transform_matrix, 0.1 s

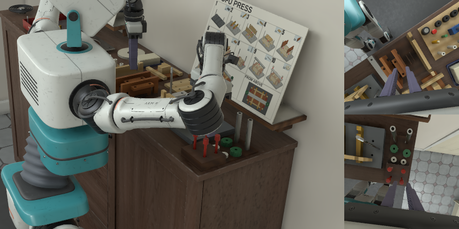R 361 -268 122, 0 0 -100, 9 -100 0, 30. L 376 259 114, 0 -2 -100, 32 95 -2, 27. Base. Camera -438 -1458 913, 44 77 -46, 88 -48 5
right matrix: 0.996 0.094 -0.004 0.361 0.094 -0.996 0.000 -0.268 -0.004 0.000 -1.000 0.122; gripper: 0.030
left matrix: -0.947 0.322 0.000 0.376 0.322 0.947 -0.016 0.259 -0.005 -0.015 -1.000 0.114; gripper: 0.027
base: 0.000 0.000 0.000

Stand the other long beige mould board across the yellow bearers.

right matrix: 0.996 0.094 -0.004 0.361 0.094 -0.996 -0.002 -0.268 -0.004 0.001 -1.000 0.122
left matrix: -0.996 0.091 0.000 0.373 0.091 0.996 -0.007 0.317 -0.001 -0.007 -1.000 0.106
